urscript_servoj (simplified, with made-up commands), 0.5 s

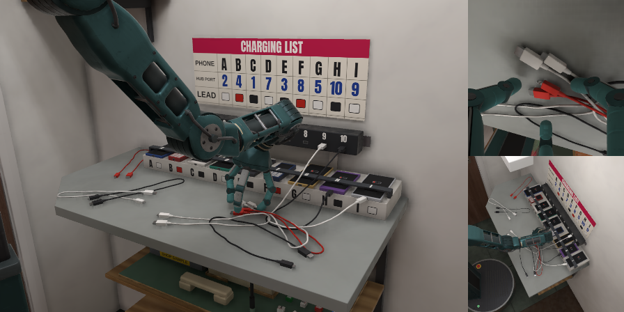R joints -6 31 62 43 -105 105, 473 122 29, -30 -1 -95, 8 -100 -2, 74, tips 0 -45 153, 39 23 152, -40 23 152. Torso joints 756. Base. Camera -127 -645 491, 57 76 -33, 79 -61 -3
servoj([-0.1124, 0.5496, 1.0793, 0.7535, -1.8248, 1.8396])
rq_move(127)
set_thumb([0.000, -0.045, 0.153])
set_index([0.039, 0.023, 0.152])
set_middle([-0.040, 0.023, 0.152])
set_torso([0.756])
set_base([0.000, 0.000, 0.0000])

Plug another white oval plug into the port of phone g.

servoj([-0.1201, 0.6083, 0.9474, 0.7494, -1.7640, 1.7956])
set_index([0.040, 0.023, 0.152])
set_middle([-0.039, 0.022, 0.152])
set_base([0.000, 0.000, -0.0001])
